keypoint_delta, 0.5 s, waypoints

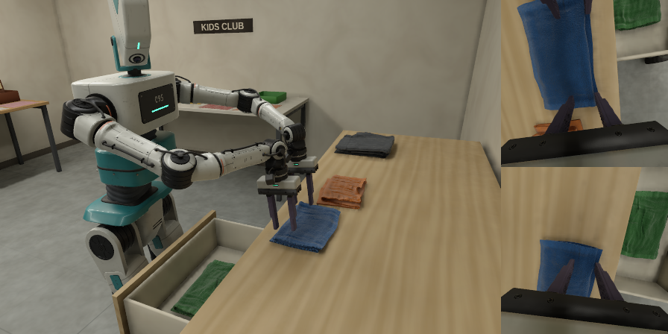R 93 591 987, 13 99 -6, -90 14 42, 50. L 176 591 1158, 13 99 -6, -90 14 42, 50. Base. Camera 1436, -1 36 93, 100 3 0

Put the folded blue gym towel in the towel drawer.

R501510499501500499501500500 L502510500500500499500500499 B500500500
